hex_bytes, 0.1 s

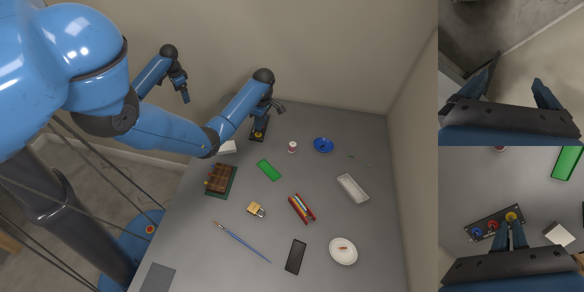R 125 767 768, 0 100 0, -53 0 -85, 13. L -214 777 1003, 8 99 9, -50 -4 87, 94. Base. Camera 834, -4 76 65, 100 5 0

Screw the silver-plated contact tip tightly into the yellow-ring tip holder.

8008008007FE7FD55CDC7800800800800800800000800800800
